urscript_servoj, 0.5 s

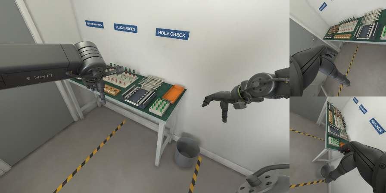R joints 18 141 -51 129 -39 12 158, 339 -456 1131, 0 0 -100, 100 0 0, 81, tips 13 -10 103, 18 89 104, 3 90 105, -11 90 102, -24 88 86. L joints 120 6 -110 84 -95 69 -99, 562 -64 1197, 0 0 -100, -100 0 0, 81, tips 13 10 103, 18 -89 104, 3 -90 105, -11 -90 102, -24 -88 86. Torso joints 813. Base. Head -26 38. Camera 129 -41 1496, 71 -35 -61, -44 -90 0
servoj([0.3127, 2.4645, -0.8818, 2.2513, -0.6805, 0.2010, 2.7644]) # right
rq_move(0) # right
set_thumb([0.013, -0.010, 0.103]) # right
set_index([0.018, 0.089, 0.104]) # right
set_middle([0.003, 0.090, 0.105]) # right
set_ring([-0.011, 0.090, 0.102]) # right
set_little([-0.024, 0.088, 0.086]) # right
servoj([2.0947, 0.0974, -1.9230, 1.4700, -1.6610, 1.1985, -1.7301]) # left
rq_move(0) # left
set_thumb([0.013, 0.010, 0.103]) # left
set_index([0.018, -0.089, 0.104]) # left
set_middle([0.003, -0.090, 0.105]) # left
set_ring([-0.011, -0.090, 0.102]) # left
set_little([-0.024, -0.088, 0.086]) # left
set_torso([0.813])
set_base([0.000, 0.000, 0.0000])
set_head([-0.4582, 0.6552])

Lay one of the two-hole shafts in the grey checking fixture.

servoj([0.3114, 2.4630, -0.8805, 2.2489, -0.6803, 0.2024, 2.7645]) # right
servoj([2.0938, 0.0955, -1.9227, 1.4663, -1.6600, 1.1988, -1.7322]) # left
set_base([0.104, 0.037, -0.1319])
